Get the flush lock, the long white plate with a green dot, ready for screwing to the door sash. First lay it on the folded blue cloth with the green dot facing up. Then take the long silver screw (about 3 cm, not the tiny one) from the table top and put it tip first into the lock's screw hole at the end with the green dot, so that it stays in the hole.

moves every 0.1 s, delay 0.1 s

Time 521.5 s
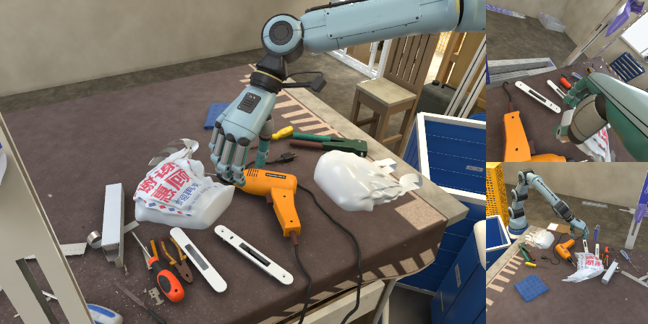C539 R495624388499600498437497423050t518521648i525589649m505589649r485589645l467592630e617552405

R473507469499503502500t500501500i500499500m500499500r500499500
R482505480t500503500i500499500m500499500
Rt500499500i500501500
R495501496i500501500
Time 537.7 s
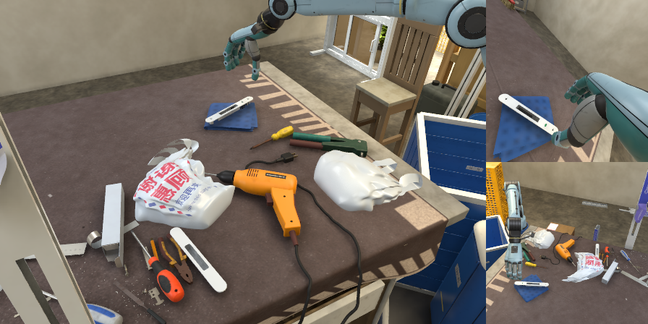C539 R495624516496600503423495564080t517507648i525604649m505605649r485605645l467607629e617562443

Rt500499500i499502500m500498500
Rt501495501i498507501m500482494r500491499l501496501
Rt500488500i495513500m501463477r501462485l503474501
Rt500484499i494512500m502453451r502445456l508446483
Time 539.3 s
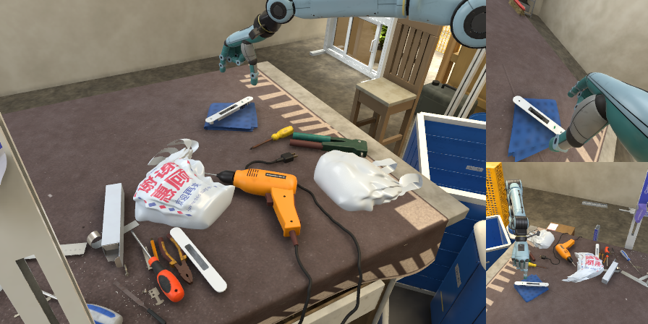C539 R490623504495600506419493558065t518500648i518613649m507552589r488548579l474546571e617559436

R475495431505488500500t500508500i500490500
R474495431505488500500t500509500i500490497
R474494430505487501500t500510495i500490491
R474495430505487500500t500511488i500490486
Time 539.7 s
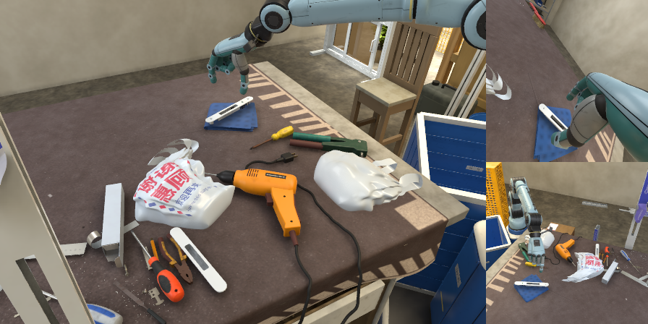C539 R483621483494599512412489547049t518509648i518599647m507552589r488548579l475546571e616557427

R474495430505487500500t500510484i501491484
R474495430505487500500t501506487i502491489
R474496430505488501500t501506491i501491495
R474497430505488501500t501507496i501490499
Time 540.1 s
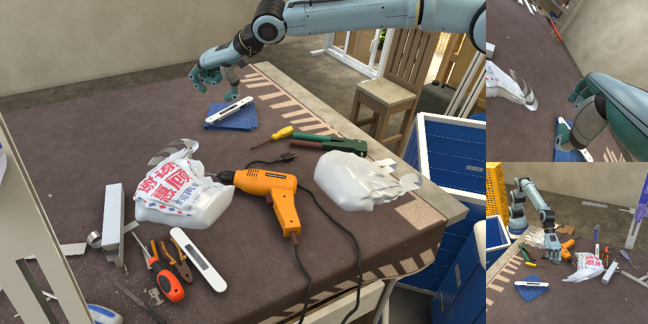C539 R474620462493598517407487533030t519521631i520586630m507552589r488548579l475546571e614557418

R474498430505487501500t501510498i500495500
R474499430505487500500t501508499i500495500
R474500430505487500500t501506500i501495500
R474501430505487500500t501506500
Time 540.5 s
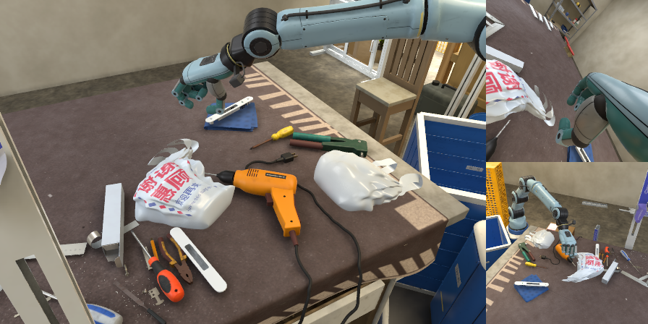C539 R466619440489597521403485520015t520532628i520579630m507552589r488548579l475546571e610559410

R474501430505487500500t501506500i501495500
R474501430505487501500t500500498i501495498m500500499r500500498l500500499
R474502430505487501500t500497500i500499500m501500500r500500499
R474503430505487501500t500499500i500499500
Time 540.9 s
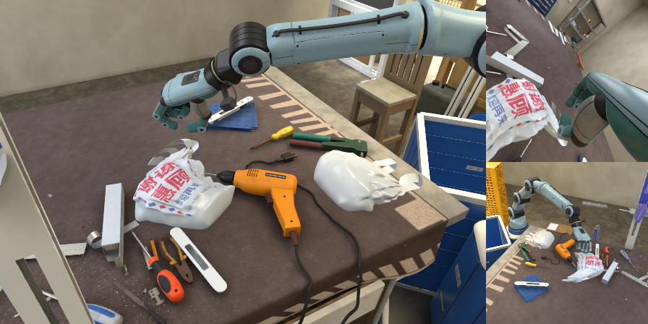C539 R458620419487596525401485506008t521536627i522572629m507552588r488548578l474546571e604563402

R474502430505487501500t500503501r500500501l501500500
R474505430505487500500t500504500m499500500
R475509431505487500500t500505498i500495498m499500499r500500499l501500499
R475516432505487500500t501509496i502490496m500500496r500500496l500500497
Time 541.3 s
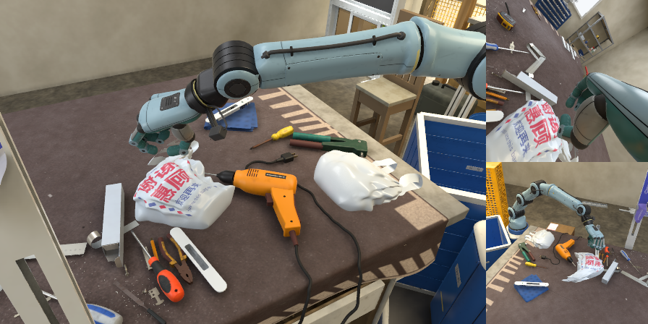C539 R450620397483594529402484491006t521538628i522572629m507551588r488548579l475546571e598570393

R475522434504488501500t500498500i500501500m500501500r501500500l500500501
R477529438504489501500t500498502i499505502m500500502r500500502
R478536442503490501500
R481539450503492501500m500500501
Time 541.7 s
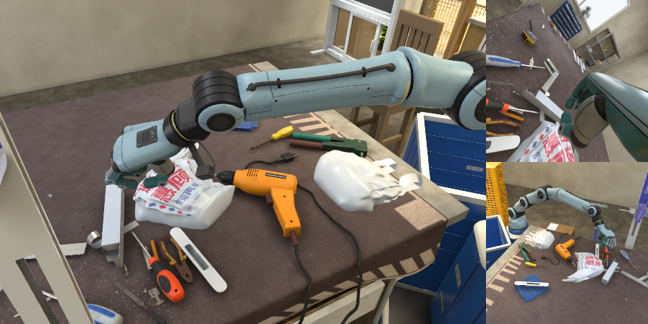C539 R443627377479593531404485478005t521539628i522572629m507552588r488548578l475546571e590580385

R484539457502493501500
R488533467502495501500
R491526475501496500500
R495517485
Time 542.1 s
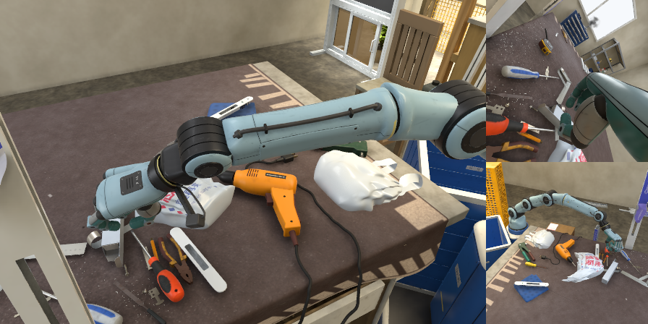C539 R438639364476592532406485471005t521539628i521573629m507552589r488548579l475546571e586589379

R497510491
hold
hold
hold
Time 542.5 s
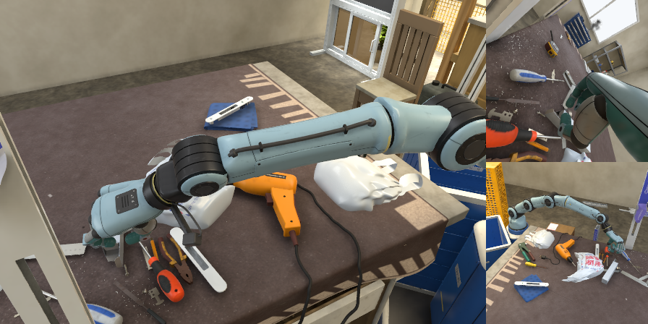C539 R437642361476592532406486469005t521539628i521573629m507552589r488548579l475546571e585591378

hold
R500502499503500500500
R500505498506501500500
R500509495510502500500
R499512494513503500500
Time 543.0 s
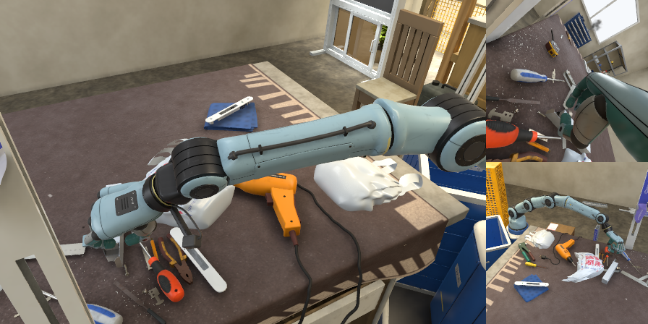C539 R437643361476591535406487469005t521539628i521573629m507552589r488548579l475546571e584592377

R499514492515504500500
R498516491518505500500
R498518490519505500500
R498519490520505500500
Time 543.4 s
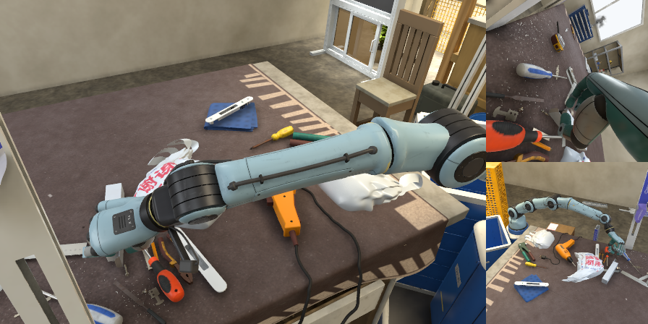C539 R436647359478584550405492471005t521539628i521573629m507552589r488548579l475546571e582600370

R499522491518504500500
R499525493516504500500
R500526495511503500500
R500525497
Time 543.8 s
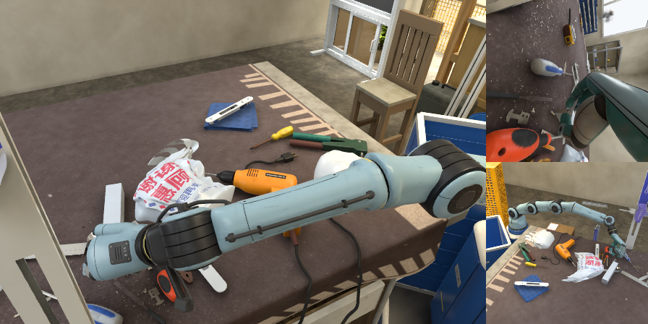C539 R436653357480573565403497475005t521539628i521573629m507552589r488548579l475546571e579611364

R500520499
R500514499
R500509499501500500500
hold
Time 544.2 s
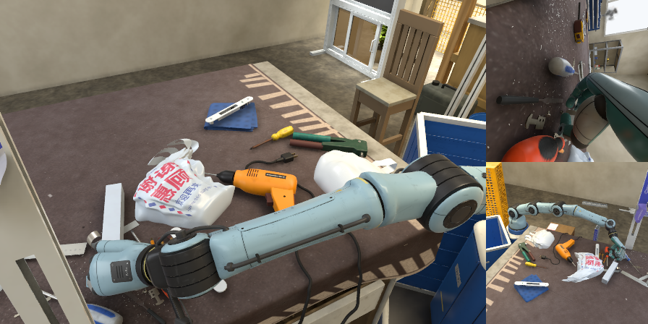C539 R436660357481571568403498476005t521539628i521573629m507552589r488548579l475546571e579613363

hold
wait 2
R500500500
R500502500
R500503500
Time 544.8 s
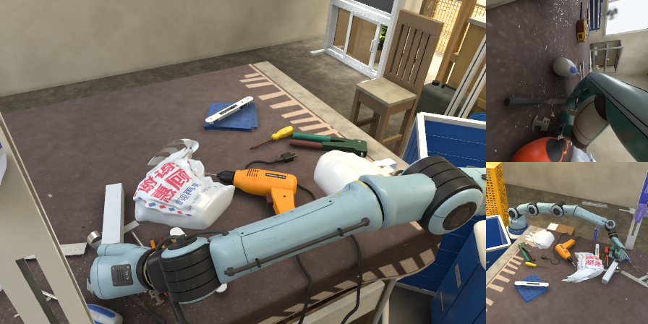C539 R436660357481570568403498476005t521539628i521573629m507552589r488548579l475546571e579614363

R500504500
R500505500
R500506500
R500500500
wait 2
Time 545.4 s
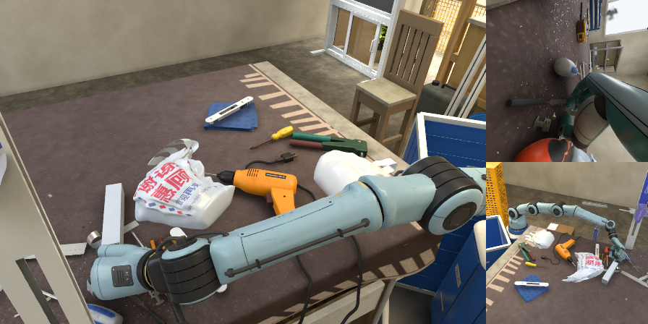C539 R436661357481571568403498476005t520539628i521573629m507552589r488548579l475546571e579614363

hold
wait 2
R501501501t501502500i500498500
R502501501t500505500i500495500
hold
